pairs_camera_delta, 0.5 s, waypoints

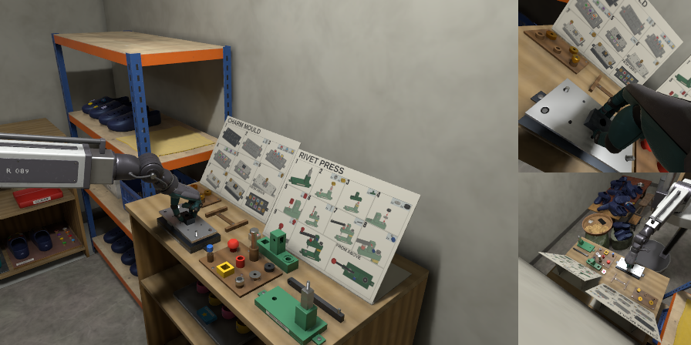R -232 138 1262, -1 91 40, 78 -25 57, 26, tips 14 26 122, 24 67 123, 7 68 123, -8 29 64, -17 31 56. Base. Camera 704, 1 -91 -40

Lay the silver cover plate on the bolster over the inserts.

position x=-1 y=-1 z=-1 rotation rx=-0.1 ry=-0.1 rz=+0.1 grip=+11 thumb thumb_x=+0 thumb_y=-6 thumb_z=+0 index index_x=+0 index_y=+7 index_z=+0 middle middle_x=+0 middle_y=+7 middle_z=+0 ring ring_x=+0 ring_y=+0 ring_z=+1 little little_x=+0 little_y=+0 little_z=+1 | base forward=+0 left=+0 turn_left=+0.0
